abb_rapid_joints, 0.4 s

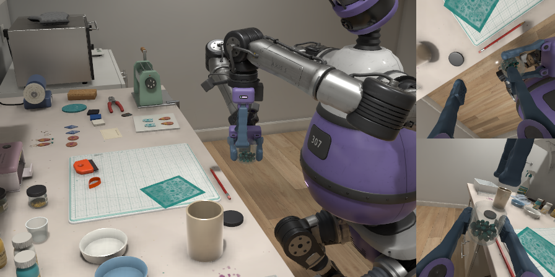R joints 94 23 -114 113 -48 -25 -44, 441 123 90, 31 95 -7, 95 -31 0, 47. L joints 108 37 -87 96 107 -102 44, 475 176 169, 0 0 -100, -31 -95 0, 78. Torso joints 28. Camera 816 1085 570, -25 -88 -39, -96 28 0
T_ROB_R: MoveAbsJ [93.5,22.9,-113.9,113.2,-48.0,-25.5,-43.7], vmax, fine, tool0;
T_ROB_R: g_MoveTo 46.5;
T_ROB_L: MoveAbsJ [108.5,36.7,-86.6,96.4,106.6,-102.4,43.9], vmax, fine, tool0;
T_ROB_L: g_MoveTo 77.6;
Set_torso [28.1];

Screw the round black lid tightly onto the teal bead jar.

T_ROB_R: MoveAbsJ [93.6,22.8,-113.9,113.2,-47.9,-25.5,-43.7], vmax, fine, tool0;
T_ROB_R: g_MoveTo 34.5;
T_ROB_L: MoveAbsJ [107.1,39.4,-88.6,95.0,104.4,-101.2,58.7], vmax, fine, tool0;
